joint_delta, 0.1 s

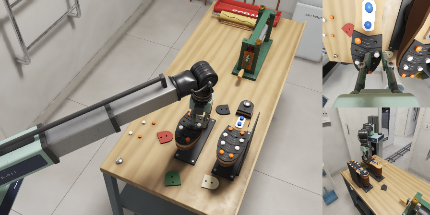R joints -30 100 183 183 0 -100 128, 755 408 207, 0 0 -100, 99 -13 1, 29. Torso joints 623. Base. Camera 740 -410 1210, -10 65 -75, 99 13 -1

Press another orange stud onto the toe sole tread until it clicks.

R484515490490500485470500 B500500500
